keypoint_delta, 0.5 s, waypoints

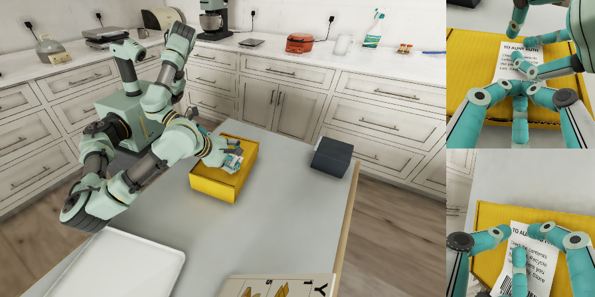R 34 450 481, 58 69 44, -55 73 -42, 24, tips 0 -21 147, 18 7 146, -18 8 146. L -45 445 515, 77 53 -36, -5 -50 -86, 0, tips 0 8 147, 7 -2 146, -6 -4 146. Base. Camera 555, 0 64 76, 100 1 0

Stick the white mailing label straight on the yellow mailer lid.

R502505500503495505493507498t500500500i501510502m498508502 L481498509498494488500508513t500508499i507494500m492496500 B500500500
